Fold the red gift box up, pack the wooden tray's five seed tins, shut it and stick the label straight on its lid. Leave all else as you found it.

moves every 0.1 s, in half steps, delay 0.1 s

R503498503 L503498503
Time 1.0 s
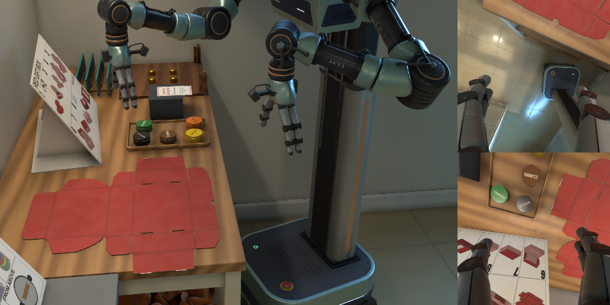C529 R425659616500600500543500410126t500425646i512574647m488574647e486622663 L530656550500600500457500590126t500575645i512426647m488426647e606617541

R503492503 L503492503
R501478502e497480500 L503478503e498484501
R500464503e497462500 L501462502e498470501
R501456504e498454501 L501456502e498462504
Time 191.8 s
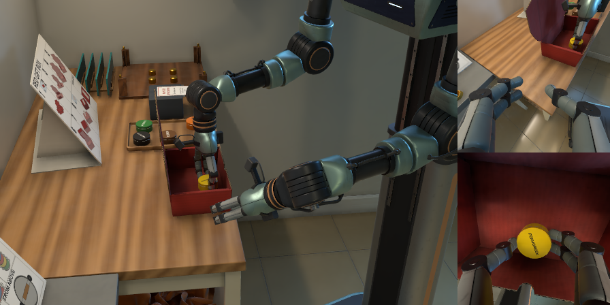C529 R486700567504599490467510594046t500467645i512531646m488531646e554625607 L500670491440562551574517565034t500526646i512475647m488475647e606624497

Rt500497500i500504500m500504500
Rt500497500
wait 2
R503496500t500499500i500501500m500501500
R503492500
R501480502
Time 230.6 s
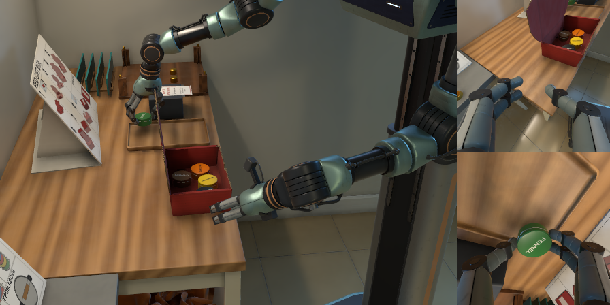C529 R433691648480598508421488440045t500468645i512530646m488530646e518603638 L500670491440562551574517565034t500526646i512475647m488475647e606625497

R517412489500490500500
R529432478500478500500
R544458465499462498500
R556478455499446498500
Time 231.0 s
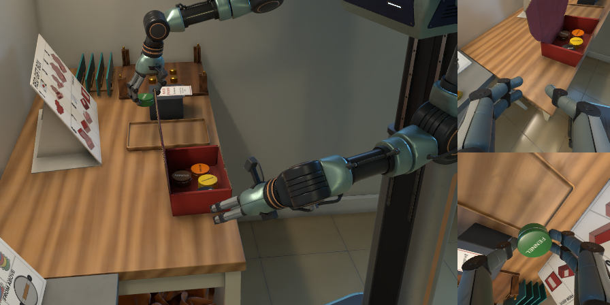C529 R437674645479598506428488432045t500469645i512530646m488530646e525597652 L500670491440562551574517565034t500526646i512475647m488475647e606625497

R564492449499438498500
R565496447498436501500
R567498446498436501500
R567498446499436498500
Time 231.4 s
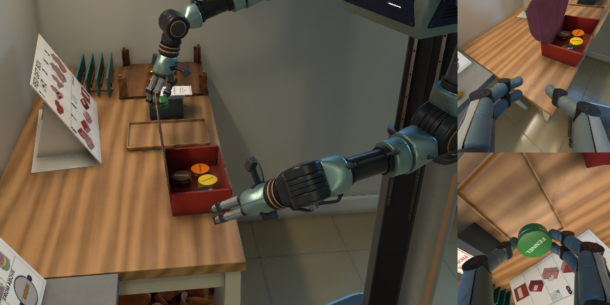C529 R451673634478598496466488407045t500469645i512530646m488530646e533590662 L500669491440562551574517565034t500526646i512475647m488475647e605625497

R564498449499438498500
R565498447500438500500
R565496447500440500500
R567496446499438498500
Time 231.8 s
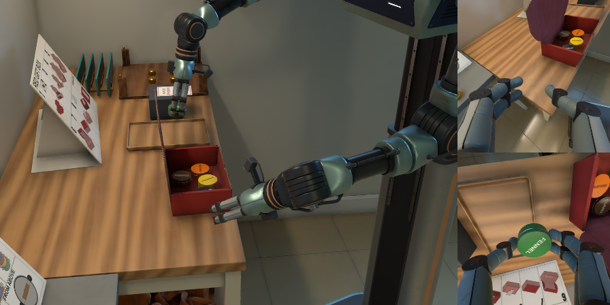C529 R465673622483598487512489401045t500469645i512530646m488530646e537585667 L500670491440562551574517565034t500526646i512475647m488475647e605624497

R561498446499438498500
R556498439500442500500
R549498419500460500500
R538498400500482500500
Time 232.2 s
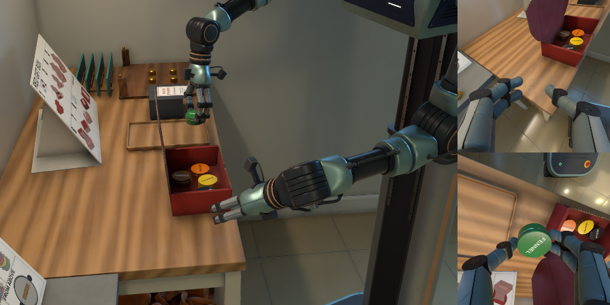C529 R477673610490598481552489415045t500469645i512530646m488530646e541587667 L500669491440562551574517565034t500526646i512475647m488475647e605624497

R522500387
R507502387
R491506393
R480508402
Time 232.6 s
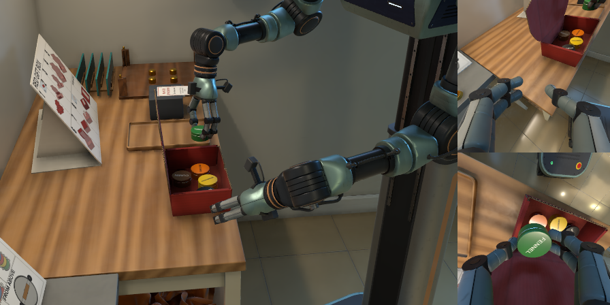C529 R481674586491598480555488418045t500469645i512530646m488530646e551611647 L500669491440562551574517565034t500526646i512475647m488475647e605624497

R477510407
R472512408
R472512408
R475514414
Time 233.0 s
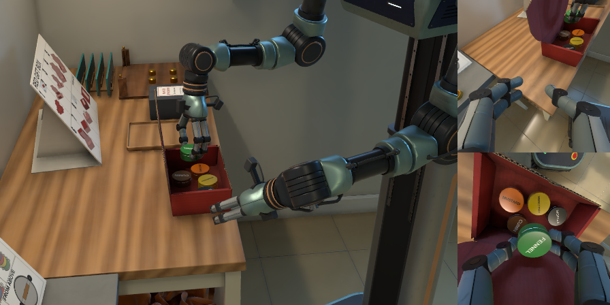C529 R475677565491598480555488418045t500469645i512530646m488530646e550623618 L500670491440562551574517565034t500526646i512475647m488475647e605624497

R483528436
R490540464
R498528488
R500508500
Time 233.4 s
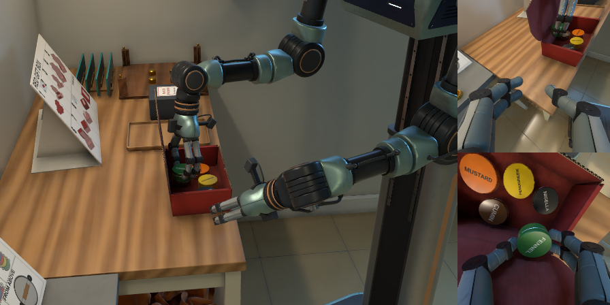C529 R471684553492598481555488418045t500469645i512530646m488530646e547624601 L500670491440562551574517565034t500526646i512475647m488475647e606624497

hold
hold
R504520502
R505540503
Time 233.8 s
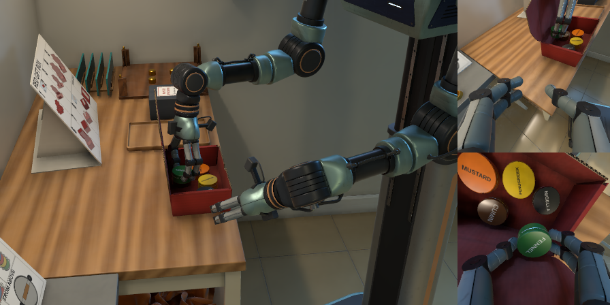C529 R471684553491598480555489418045t500469645i512530646m488530646e547624601 L500670491440562551574517565034t500526646i512475647m488475647e606624497

R505546503500502500500
R503544503
R501538502
R502530499
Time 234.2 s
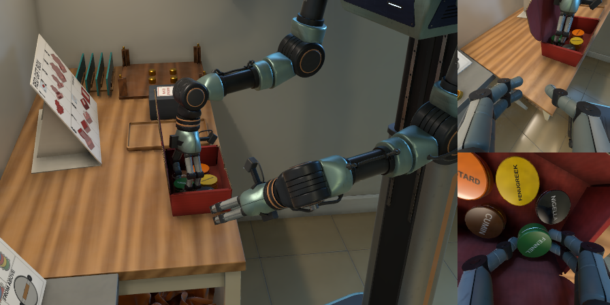C529 R472695554491598481555488417045t500469645i512530646m488530646e547624600 L500670491440562551574517565034t500526646i512475647m488475647e605624497

R502524499
R501516502
R503508503
hold
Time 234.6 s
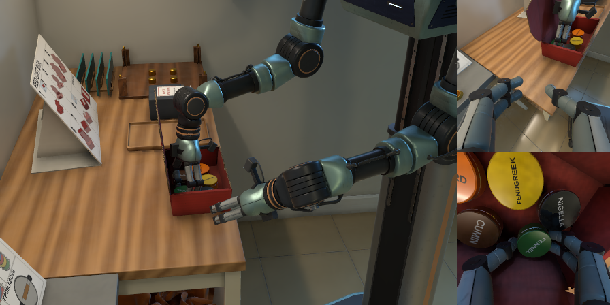C529 R471700554491598481555488417045t500469645i512530646m488530646e546624599 L500670491440562551574517565034t500526646i512475647m488475647e606624497

hold
R503500500t500508498i500494499m500493499 L507498502
Rt500501500i500499500m500499500 L513500502
R503496500t500499500i500501500m500501500 L515500503
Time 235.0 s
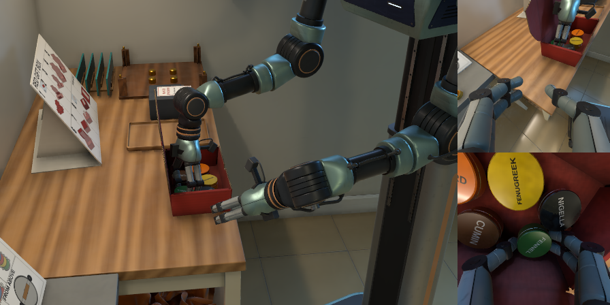C529 R471700554491598481555489417045t500468645i512530646m488531647e546624600 L501670491440562551574517565034t500526646i512475647m488475647e606625497

R501488502t500498500i500503500m500503500 L513500502
R501470502t500498500i500503500m500503500 L513500502500502500500
R501452502t500498500 L515500503
R503434500 L515498503
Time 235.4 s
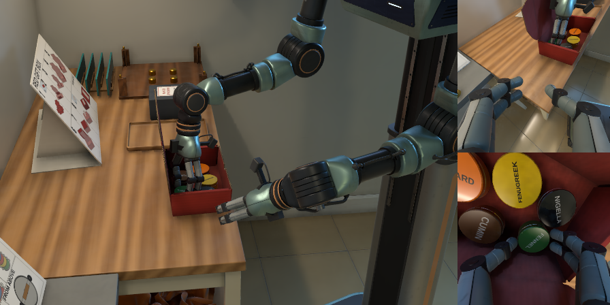C529 R472696554491598481555489417051t500466645i512533646m488534647e547624600 L503670492441562552575517564034t500526646i512475647m488475647e608625498

R507420499i500501500m500501500 L515498503
R520410502 L514500501
R534412506500502497500 L514500501
R543432511499510490500 L515500503
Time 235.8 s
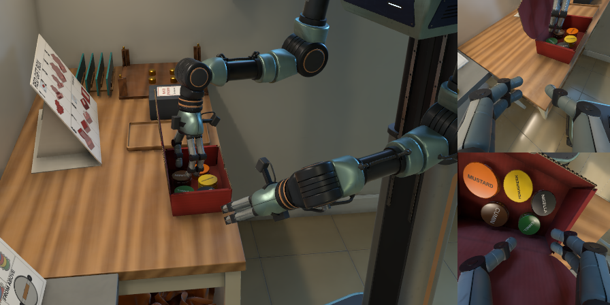C529 R474678554491598481554489417053t500465645i512534646m488534647e550624602 L506670492441562552575517564034t500526646i512475647m488475647e611625498

R544456515499522480500 L514500504500502500500
R533472514500536469500 L513500502
R520484512499544462500 L513500502
R515490511498548457500 L513500502
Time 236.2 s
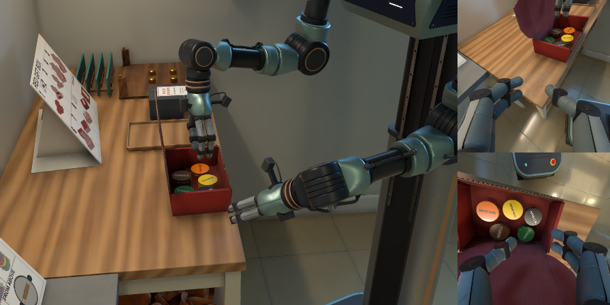C529 R482670557504598481534481408053t500464645i512534646m488535647e551624605 L509670493441562552575517564034t500526646i512475647m488475647e613625498

R516492516499550456500 L513500502
R516490516499550456500 L514500504
R517490517498550457500 L517500504
R517490517498552457500 L515500503500502500500
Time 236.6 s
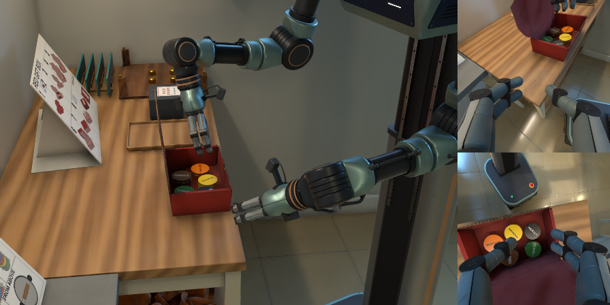C529 R486668560527593474490476403053t500464645i512534646m488535647e541622611 L511671493441562552575517564034t500526646i512475647m488475647e616625499

R519492516499550459500 L514498501
R519492516499550456500 L514498501
R519492516499550456500 L514500501
R517492517498552457500 L514502501
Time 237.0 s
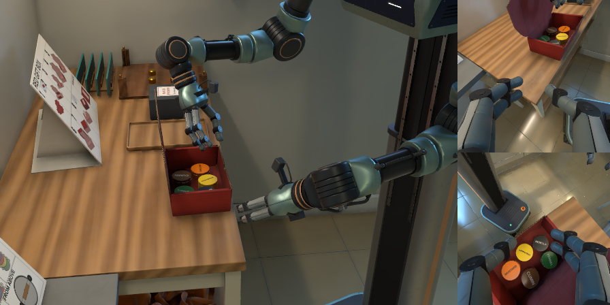C529 R490666563543581461449486415053t500464645i512534646m488535647e537619620 L514671494442562553576517563034t500526646i512475647m488475647e618625499

R519492516498548460500 L513500502
R513494510499530474500 L510498502
hold
hold
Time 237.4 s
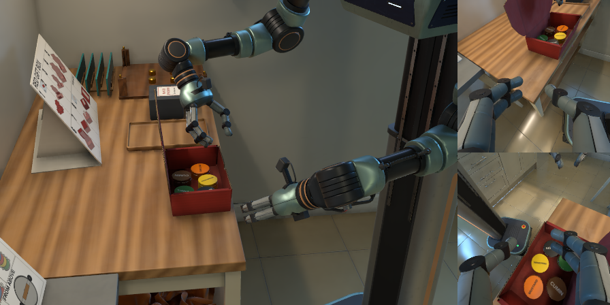C529 R493665565548571448426500433053t500464645i512534646m488535647e537617629 L516671494442562553576517563034t500526646i512475647m488475647e620625499

hold
hold
B500500499
B501496490
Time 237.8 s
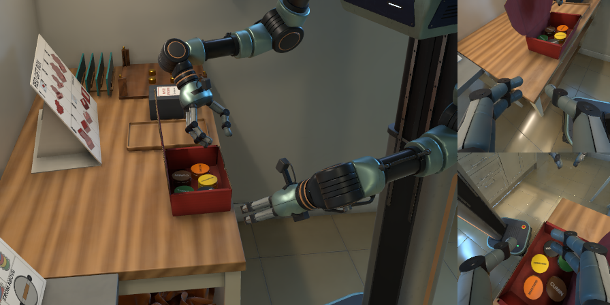C529 R492665565548571448426500433053t500464645i512534646m488535647e537617629 L516671494442562553576517563034t500526646i512475647m488475647e620625499

B502489474
B504482458
B505477445
B505473436
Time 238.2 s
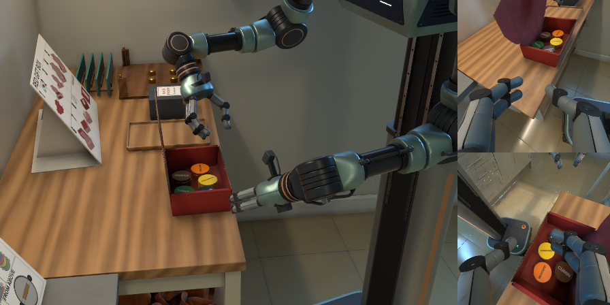C529 R491664578542571444420500440053t500464645i512534646m488535647e539617636 L508671506447562558581517556034t500526646i512475647m488475647e613625501

B505473437
B505475441
B504481454
B502487468
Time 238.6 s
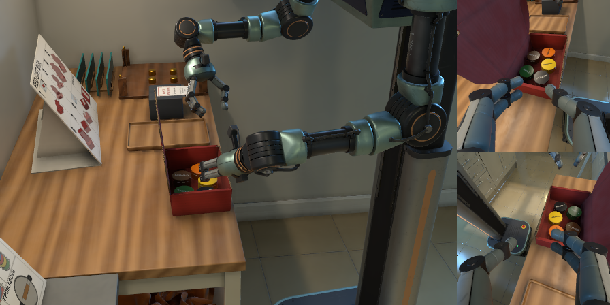C529 R489665609532570436411500455053t500464645i512534646m488535647e548617656 L492671535459562566590517540034t500526646i512475647m488475647e596625510

B501495486
hold
hold
hold
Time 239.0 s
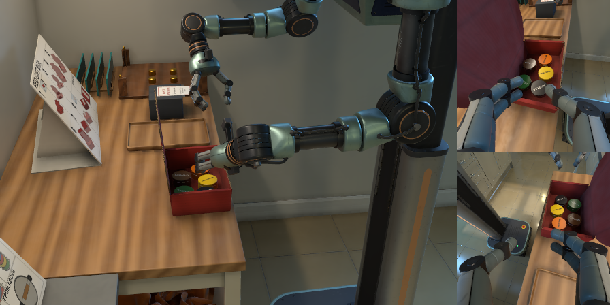C529 R490665615529571435409500459053t500464645i512534646m488535647e552617662 L491671540461562568591517536034t500526646i512475647m488475647e591625513

hold
hold
hold
R503498500
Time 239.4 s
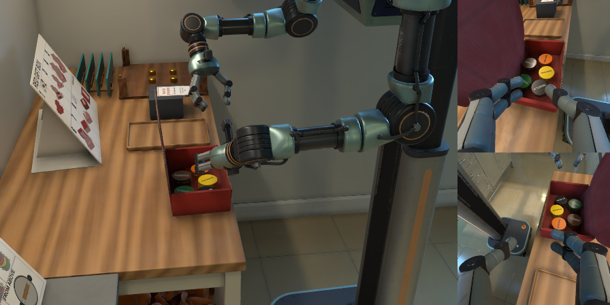C529 R490665615529571435409500459053t500464645i512534646m488535647e552617662 L490671540461562568591517537034t500526646i512475647m488475647e591625513

hold
hold
hold
hold
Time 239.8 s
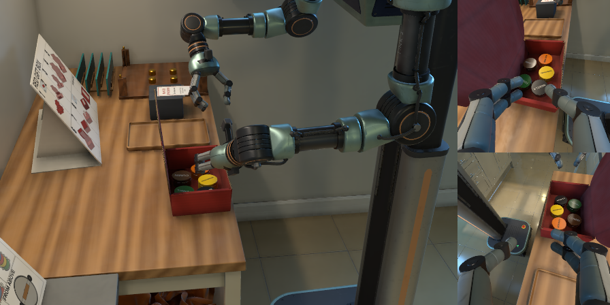C529 R490665615529571436409500459053t500464645i512534646m488535647e552617662 L490671540461562568591517537034t500526646i512475647m488475647e591625513

hold
hold
hold
R477492498483510499500 L482514528500514500500
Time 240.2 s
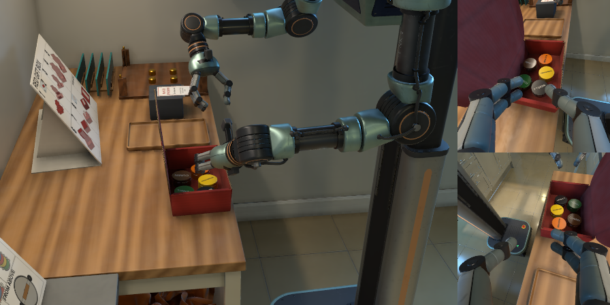C529 R490665615529571436409500459053t500464645i512534646m488535647e552617662 L490671540461562568591517537034t500526646i512475647m488475647e591625513

R453486497466518497500t500504500i500497500m500497500 L461530556500526500500
R439484502462522498500t500501500i500500501m500499500 L455548561493522498500
R440486501462524498500t500505500i500496500m500496500 L466560550488514495500
R445484500461524497500t500499500i500499500m500499500 L482562534486508496500
